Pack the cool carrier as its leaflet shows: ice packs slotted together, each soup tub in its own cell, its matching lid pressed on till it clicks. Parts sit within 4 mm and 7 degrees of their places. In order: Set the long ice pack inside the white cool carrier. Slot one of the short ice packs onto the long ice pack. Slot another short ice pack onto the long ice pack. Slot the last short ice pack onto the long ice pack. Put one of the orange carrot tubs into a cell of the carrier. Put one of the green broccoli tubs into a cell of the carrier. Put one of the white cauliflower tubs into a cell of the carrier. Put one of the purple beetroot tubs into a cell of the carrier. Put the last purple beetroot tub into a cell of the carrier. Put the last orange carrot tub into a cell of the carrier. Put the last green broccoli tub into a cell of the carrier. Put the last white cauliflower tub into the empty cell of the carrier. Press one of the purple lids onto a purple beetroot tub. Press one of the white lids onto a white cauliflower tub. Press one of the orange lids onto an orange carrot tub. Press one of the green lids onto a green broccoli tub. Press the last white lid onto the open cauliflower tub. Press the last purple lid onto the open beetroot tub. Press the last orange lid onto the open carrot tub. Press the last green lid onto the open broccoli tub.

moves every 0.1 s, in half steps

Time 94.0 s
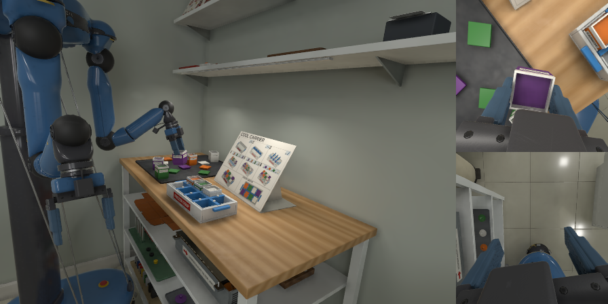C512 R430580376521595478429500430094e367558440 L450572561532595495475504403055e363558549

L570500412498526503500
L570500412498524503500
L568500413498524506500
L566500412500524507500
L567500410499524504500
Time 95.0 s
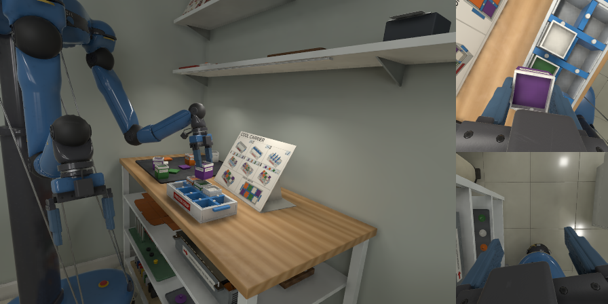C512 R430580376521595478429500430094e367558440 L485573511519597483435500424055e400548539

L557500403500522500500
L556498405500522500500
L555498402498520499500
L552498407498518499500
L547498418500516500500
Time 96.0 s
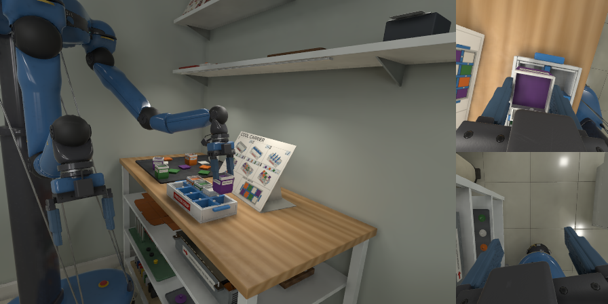C512 R430580376521595478429500430094e367558440 L504573476515597479418500443055e422526520

hold
L500498500
L500508500
L500524500
L500534500
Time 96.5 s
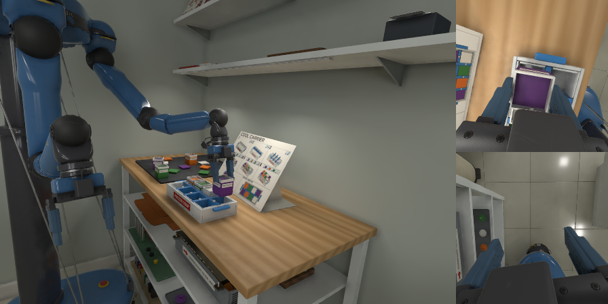C512 R430580376521595478429500430094e367558440 L504577476515597479418500442055e422526520

L501534503
L501532503
L499528502499500502500
L498524499
L500522500
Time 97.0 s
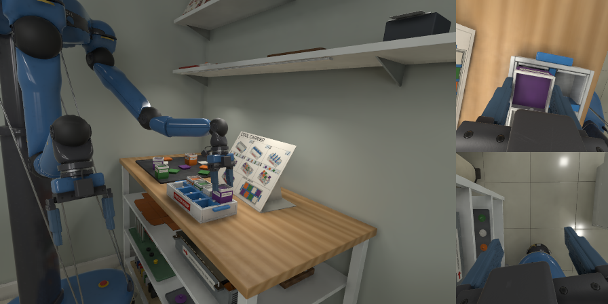C512 R430580376521595478429500430094e367558440 L504585476514597479418499442055e423526520

L500524500
L499524502
L499522502
L499522502
L500516500
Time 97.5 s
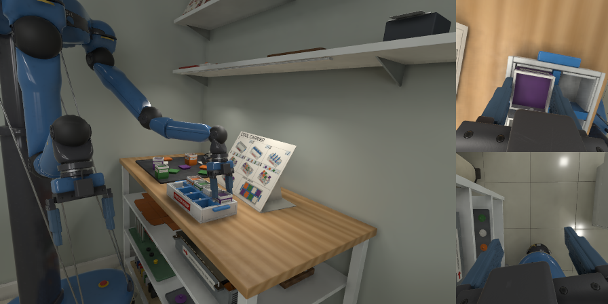C512 R430580376521595478429500430094e367558440 L504592476514597479418499443055e423526520

hold
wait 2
L498500499500500500510
L498500499500500500507
hold
hold
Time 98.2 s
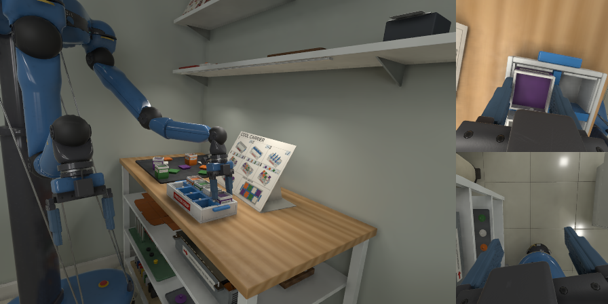C512 R430580376521595478429500430094e367558440 L504593476515597479418500442055e423526520

hold
L500500500
L502490501
L502474501
L500480500
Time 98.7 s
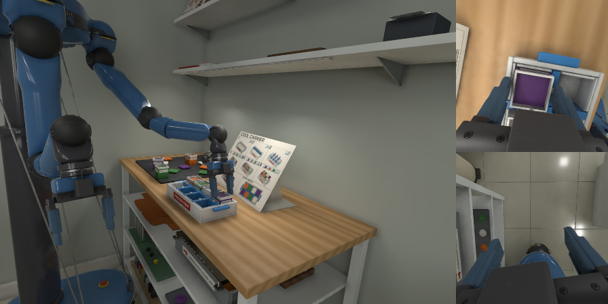C512 R430580376521595478429500430094e367558440 L505590476515597479418500442062e423526520

L497506501
L500520500
L500512500
hold
hold
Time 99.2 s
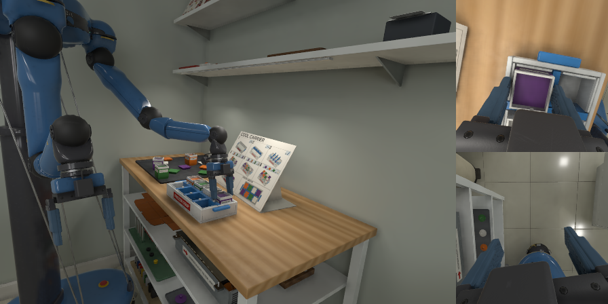C512 R430580376521595478429500430094e367558440 L504592476514597479418500442062e423526520

L500498500
hold
R500498500 L500498500
R500490500e500490500 L500490500e500490500
R500476500e500474500 L500476500e500474500
R500460500e500462500 L500460500e500462500
R499450502e502458497 L499450502e500460500
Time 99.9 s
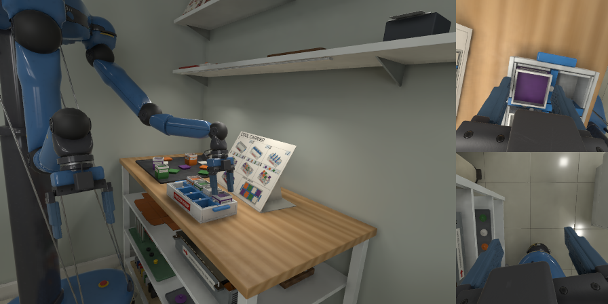C512 R430574376521595478429500430094e367554440 L505587476515597479418500442062e423521520

R497450501e502458497 L499448502e500460500
R498454499e501460498 L497454501e500460500
R500458500e501460498 L500458500e500458500
R500460500e500460500 L500460500e501458498
R500468500e498460503 L500468500e501458498
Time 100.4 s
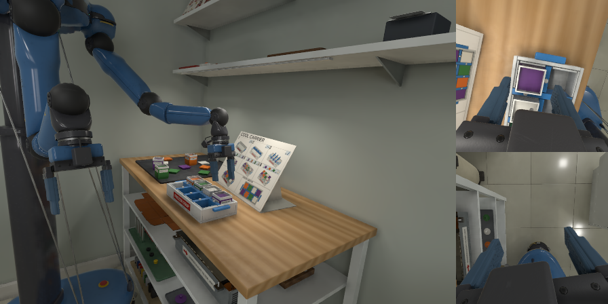C512 R430562376522595478429500430094e367542440 L504574476514597479418500442062e423510520

R500484500e494470506 L500484500e501468498
R499496502
hold
L500498500
hold
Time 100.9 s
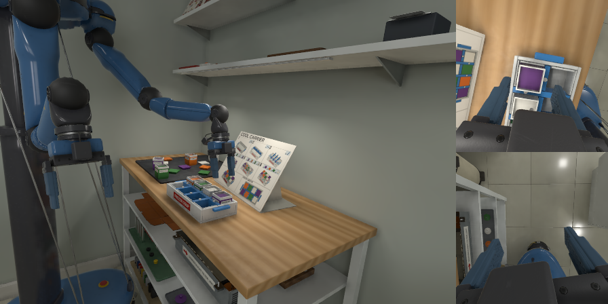C512 R430560376521595478429500430094e367538440 L504572476514597479418500443062e423506520

L500498500500500500511
L491500511500498500500
L479502527502496501500
L466506547502492501500
L456506562502488501500
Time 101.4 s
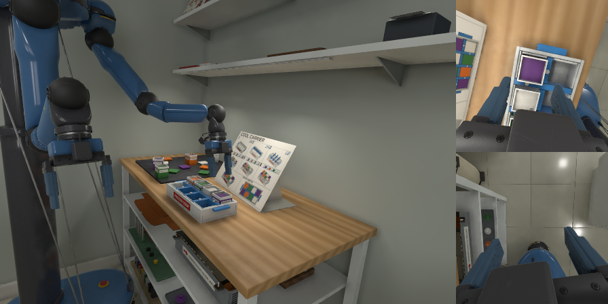C512 R430560376521595478429500430094e367538440 L501572482515597480420500440062e418513524

L443508575503484502500
L437510583505480503500
L435510587504480505500
L434510588504480505500
L434512588504478505500
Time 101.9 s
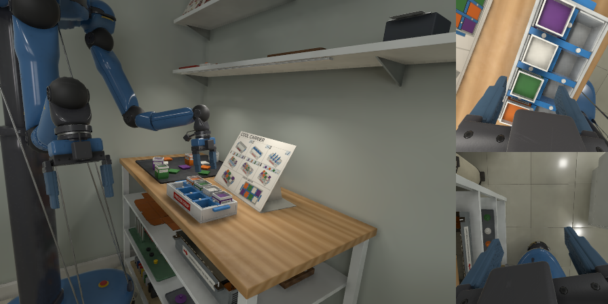C512 R430560376521595478429500430094e367538440 L484575505515598486432500427073e399528536

L434512588504478505500
L436510589504478505500
L436510589504476505500
L433512590504476505500
L434512588503478507500
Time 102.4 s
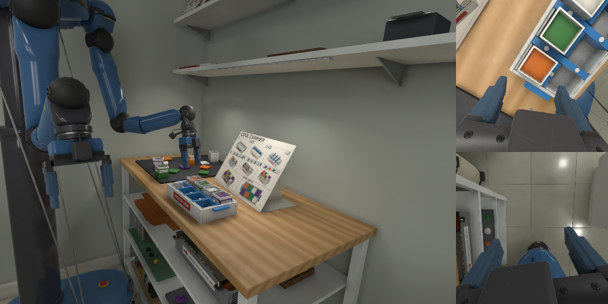C512 R430560376521595478429500430094e367538440 L466578529514599492450500414073e380536545

L434510588503478507500
L434510588503476507500
L434510588503476507500
L434510588504476505500
L435510587504476505500
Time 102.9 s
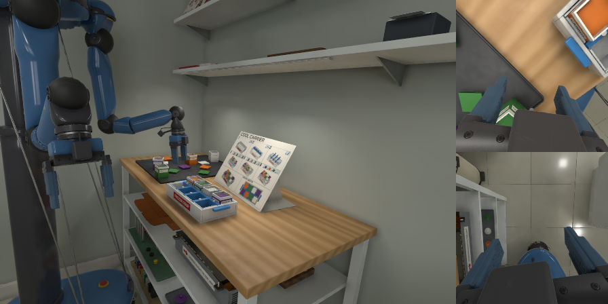C512 R430560376522595478429500430094e367538440 L448580554510599496470500405073e364538548

L435510587503478507500
L434512588503478507500
L434512588503478507500
L434510588501478506500
L434510588501478506500
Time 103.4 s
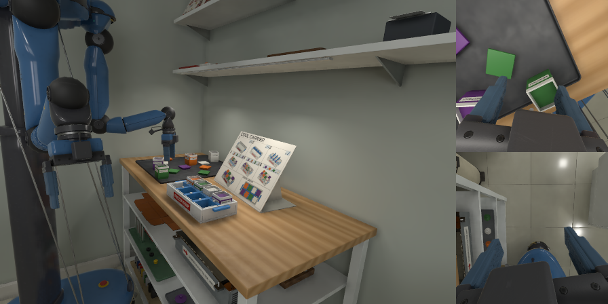C512 R430560376522595478429500430094e367538440 L430583578506600499491499400073e355538546

L435510587503480507500
L435510587503480507500
L438510582501482506500
L444508573501484506500
L457506558502488504500
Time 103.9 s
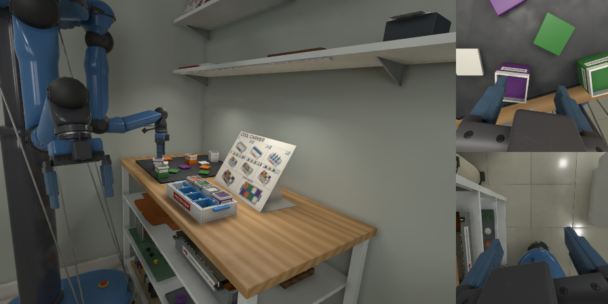C512 R430560376522595478429500430094e367538440 L413585600501600500509500400073e356538545

L471506543501492503500
L483504525
L494500508502498501500
hold
hold
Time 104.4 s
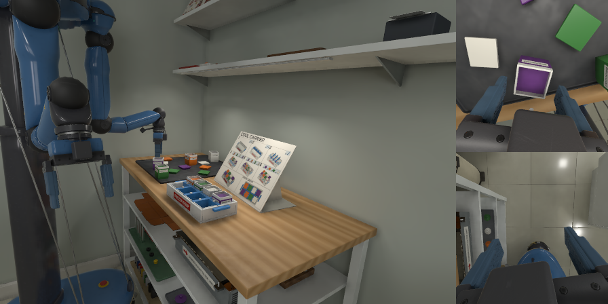C512 R430560376521595478429500430094e367538440 L409586606500600500513500401073e357538546

L500516500
L498534499
L498538499
L500532500
L500518500
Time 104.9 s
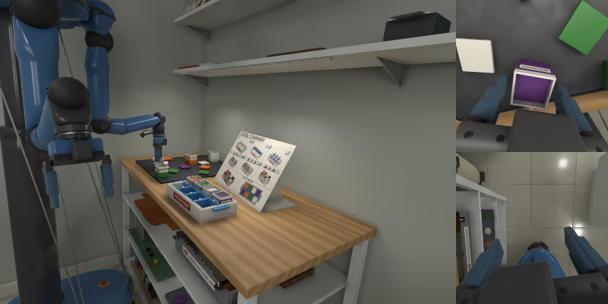C512 R430560376521595478429500430094e367538440 L409594606500600500513500401073e357538545

hold
hold
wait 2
L499500502500500500460
L499500502500500500460
L500500500500500500460
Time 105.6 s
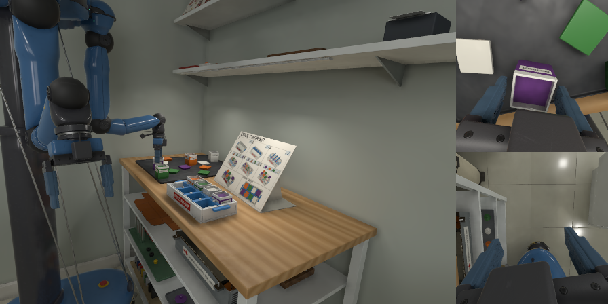C512 R430560376521595478429500430094e367538440 L409594606500600500513500401073e357538545

hold
L500500500500500500460
L500500500500500500490
L500490500499500502490
L500472500499498502490
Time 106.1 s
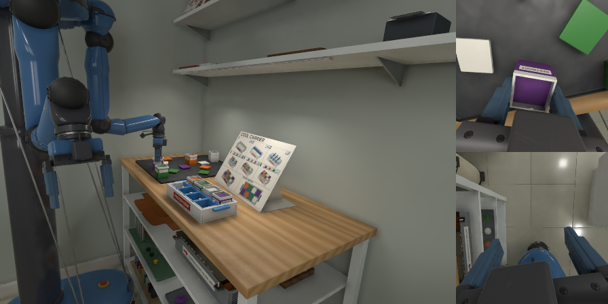C512 R430560376521595478429500430094e367538440 L409593606499600500513500401055e357538545

L504448498500496500500
L506428492501494498500
L513422473502492497500
L528432447503490495500
L540452426504488493500
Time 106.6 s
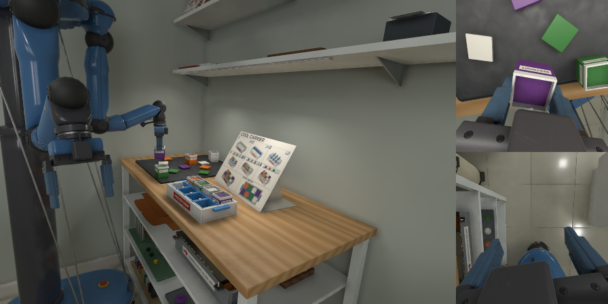C512 R430560376521595478429500430094e367538440 L414575598502600503521502402055e356538545

L548472414502488494500
L549488408498488496500
L550496406495486497500
L549500405495486497500
L549502405497488498500
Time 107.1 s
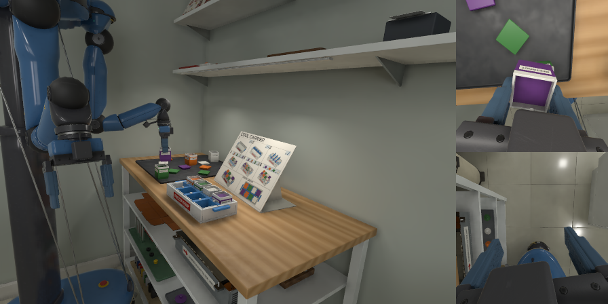C512 R430560376521595478429500430094e367538440 L427573572505600502533501406055e352538545

L549502405497488498500
L550502403496486499500
L552502405496486499500
L550500406496486499500
L549500405494486501500
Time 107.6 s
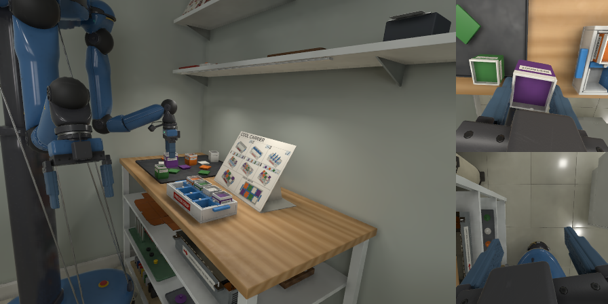C512 R430560376521595478429500430094e367538440 L440573546505600501545499411055e360538548

L549502405496488502500
L550502403497488501500
L550500403498488503500
L547500411499488504500
L542500420499490504500
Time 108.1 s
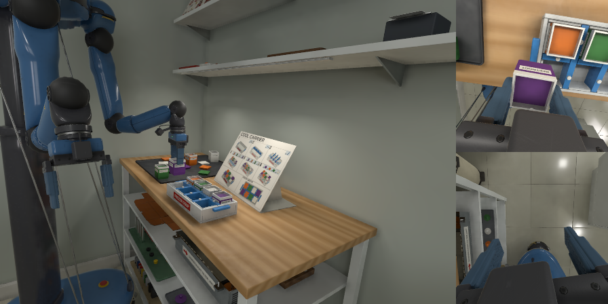C512 R430560376521595478429500430094e367538440 L453574521501600500555500416055e377536543

L534500434498492503500
L525500452499494502500
L514500471
hold
L501498498
